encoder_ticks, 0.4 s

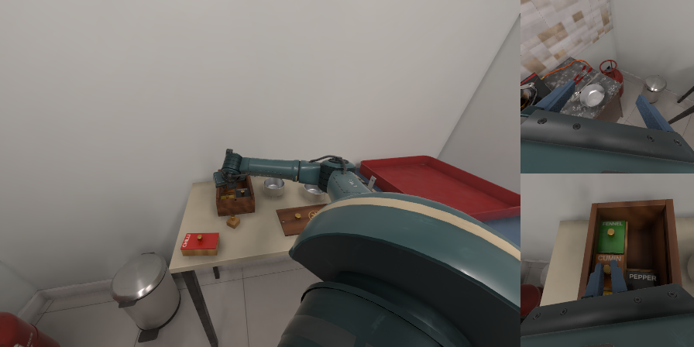R joints 60 64 -65 92 -136 64 59, 587 -447 73, 58 -28 -77, -43 -90 0, 14. L joints 67 130 -22 141 -76 57 15, 316 372 404, 86 11 -50, -11 -92 -38, 110. Torso joints 323. Base. Head -50 31. Camera 87 -69 495, 55 -66 -51, -77 -64 0
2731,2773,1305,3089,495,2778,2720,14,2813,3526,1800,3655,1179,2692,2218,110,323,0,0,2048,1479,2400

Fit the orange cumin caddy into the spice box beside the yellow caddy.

2720,2770,1302,3085,486,2768,2728,0,2813,3526,1800,3655,1179,2692,2218,110,323,0,0,2048,1479,2400
